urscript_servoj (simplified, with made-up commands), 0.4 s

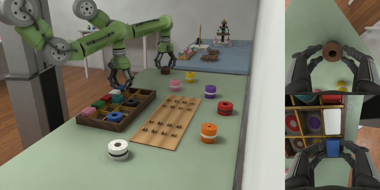R joints -56 -30 52 80 135 127 26, 262 66 47, 0 0 -100, -97 26 0, 31, tips 18 -22 146, 18 25 147, -18 24 146, -18 -22 146. L joints 33 -3 42 59 42 -121 -141, 442 434 40, 0 0 -100, 87 50 0, 53, tips 19 34 147, 18 -34 147, -18 -35 147, -18 34 147. Torso joints 825. Base. Camera 535 -979 439, -15 91 -38, 99 15 -3
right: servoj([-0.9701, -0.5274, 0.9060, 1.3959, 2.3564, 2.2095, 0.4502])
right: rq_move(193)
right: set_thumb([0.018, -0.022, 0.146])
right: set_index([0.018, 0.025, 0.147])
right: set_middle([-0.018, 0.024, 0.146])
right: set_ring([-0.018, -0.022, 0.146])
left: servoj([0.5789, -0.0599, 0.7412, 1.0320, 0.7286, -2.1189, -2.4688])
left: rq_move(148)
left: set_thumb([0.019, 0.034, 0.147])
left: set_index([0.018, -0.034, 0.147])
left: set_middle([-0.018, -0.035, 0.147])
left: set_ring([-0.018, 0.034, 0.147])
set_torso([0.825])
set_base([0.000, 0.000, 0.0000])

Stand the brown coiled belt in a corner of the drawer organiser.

right: servoj([-0.9703, -0.5289, 0.9104, 1.3966, 2.3529, 2.2152, 0.4465])
right: rq_move(182)
right: set_thumb([0.018, -0.025, 0.147])
right: set_index([0.018, 0.028, 0.147])
right: set_middle([-0.018, 0.028, 0.146])
right: set_ring([-0.018, -0.026, 0.147])
left: servoj([0.5794, -0.0603, 0.7394, 1.0324, 0.7272, -2.1165, -2.4708])
left: rq_move(197)
left: set_thumb([0.019, 0.029, 0.147])
left: set_index([0.018, -0.026, 0.147])
left: set_middle([-0.018, -0.025, 0.147])
left: set_ring([-0.018, 0.026, 0.147])
